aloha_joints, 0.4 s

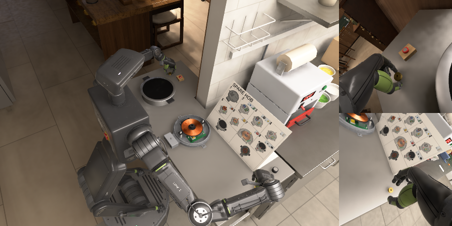R joints 20 67 0 75 95 -83 -58, 443 -513 120, 1 0 -100, 71 71 1, 38, tips 15 20 125, 24 74 125, 7 73 125, -10 40 66, -21 39 60. L joints 41 51 -30 60 73 -56 -27, 576 466 16, 0 0 -100, -96 27 0, 15, tips 15 -26 124, 15 -69 126, 6 -43 74, -10 -40 66, -21 -39 60. Torso joints 459. Base. Camera -174 -710 1205, 35 54 -76, 85 -52 2
[0.715, 0.893, -0.526, 1.052, 1.271, -0.980, -0.468, 0.16, 0.015, -0.026, 0.124, 0.015, -0.069, 0.126, 0.006, -0.043, 0.074, -0.010, -0.040, 0.066, -0.021, -0.039, 0.060, 0.351, 1.166, -0.008, 1.306, 1.651, -1.443, -1.007, 0.40, 0.015, 0.020, 0.125, 0.024, 0.074, 0.125, 0.007, 0.073, 0.125, -0.010, 0.040, 0.066, -0.021, 0.039, 0.060, 0.459, 0.000, 0.000, 0.000]

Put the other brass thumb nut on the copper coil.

[0.715, 0.894, -0.526, 1.053, 1.271, -0.980, -0.468, 0.08, 0.015, -0.029, 0.124, 0.016, -0.060, 0.125, 0.006, -0.043, 0.075, -0.010, -0.040, 0.066, -0.022, -0.039, 0.060, 0.350, 1.167, -0.008, 1.306, 1.651, -1.443, -1.007, 0.40, 0.015, 0.020, 0.125, 0.024, 0.074, 0.125, 0.007, 0.073, 0.125, -0.010, 0.040, 0.065, -0.021, 0.039, 0.060, 0.459, 0.000, 0.000, 0.000]
